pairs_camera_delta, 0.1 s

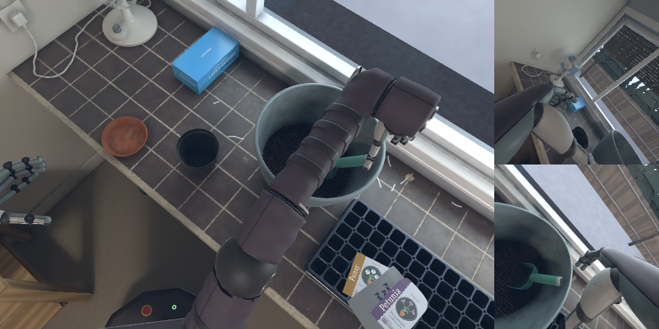R 304 -41 766, -1 58 81, 56 -67 48, 114, tips 15 -25 137, 24 109 141, 6 109 141, -9 32 71, -22 32 63. L -406 51 648, 91 -25 35, 39 82 -42, 114, tips 15 24 137, 21 -109 141, 4 -109 141, -13 -110 136, -28 -111 118. Camera 1017, 4 -38 -92

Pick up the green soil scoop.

R: position x=-22 y=-41 z=+7 rotation rx=-3.5 ry=+5.3 rz=-8.3 thumb thumb_x=+0 thumb_y=+0 thumb_z=+0 index index_x=-1 index_y=+0 index_z=+0 middle middle_x=+0 middle_y=+0 middle_z=+0 ring ring_x=+0 ring_y=+0 ring_z=+0 little little_x=+0 little_y=+0 little_z=+0 | L: position x=+0 y=+0 z=+0 rotation rx=+0.1 ry=+0.0 rz=+0.0
